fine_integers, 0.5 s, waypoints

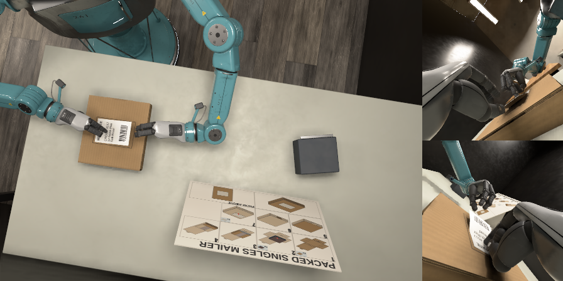R 515 -84 49, 44 45 -78, 54 56 63, 0, tips 21 44 80, 17 46 124, 6 43 74. L 557 39 78, -19 -81 -56, 12 55 -83, 14, tips 15 -32 125, 21 -61 125, 4 -61 125. Base. Camera 723 209 1160, -7 2 -100, 29 96 0
51461,-8431,4886,10342,25417,8943,0,2103,4410,8034,1736,4647,12400,618,4344,7430,55657,3883,7769,-2972,-26697,14110,1355,1515,-3227,12468,2146,-6078,12514,374,-6086,12539,0,0,0

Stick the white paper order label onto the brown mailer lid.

52552,-6249,5750,10547,25681,8344,0,2068,4452,8048,1826,4369,12317,589,4316,7428,54417,9509,13894,-2964,-26703,14111,6984,1504,-216,12482,2150,-9132,12524,370,-9030,12542,1,0,0
